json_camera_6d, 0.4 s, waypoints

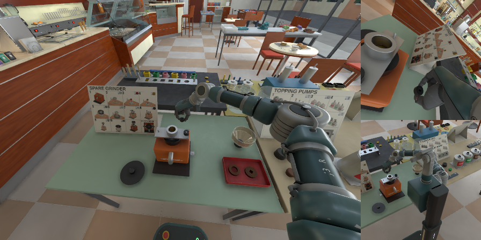R 10 -7 687, 0 69 72, -95 -21 21, 9, tips 16 30 124, 16 64 125, 7 45 63, -10 42 56, -22 41 51. Base. Head 6 46. Camera 637, 0 -69 -72
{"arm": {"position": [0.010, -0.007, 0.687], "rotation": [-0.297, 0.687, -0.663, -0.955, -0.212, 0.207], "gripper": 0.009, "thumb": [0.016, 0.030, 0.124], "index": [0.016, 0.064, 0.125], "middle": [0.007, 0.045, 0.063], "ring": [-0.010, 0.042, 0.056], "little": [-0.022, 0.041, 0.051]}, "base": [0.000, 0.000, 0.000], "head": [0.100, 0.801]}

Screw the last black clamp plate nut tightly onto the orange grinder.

{"arm": {"position": [-0.023, -0.014, 0.628], "rotation": [0.501, 0.620, -0.604, -0.866, 0.358, -0.350], "gripper": 0.000, "thumb": [0.017, 0.046, 0.119], "index": [0.018, 0.048, 0.120], "middle": [0.007, 0.044, 0.063], "ring": [-0.010, 0.043, 0.056], "little": [-0.021, 0.041, 0.051]}, "base": [0.000, 0.000, 0.000], "head": [0.100, 0.801]}
